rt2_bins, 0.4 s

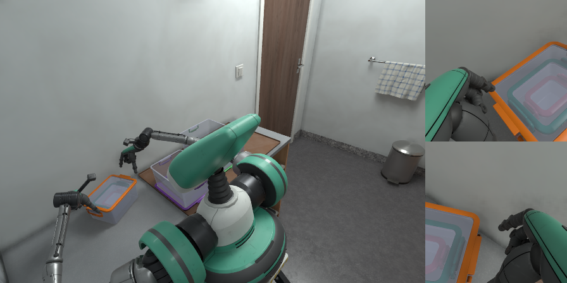R 710 15 140, -11 35 -93, 97 23 -3, 67, tips 15 -9 124, 15 103 124, 6 43 74, -10 40 66, -21 39 60. L 603 251 146, 11 -35 -93, -99 -14 -6, 65, tips 15 9 124, 15 -98 126, 6 -44 74, -10 -41 66, -21 -39 60. Base. Camera -279 349 866, 61 -58 -54, -72 -69 -6

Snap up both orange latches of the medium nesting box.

0 130 133 127 139 126 157 78 128 128 128 128 128 128 128 128 128 128 128 128 128 128 128 127 139 120 115 136 173 81 128 128 128 128 128 128 128 128 128 128 128 128 128 128 128 128 128 128
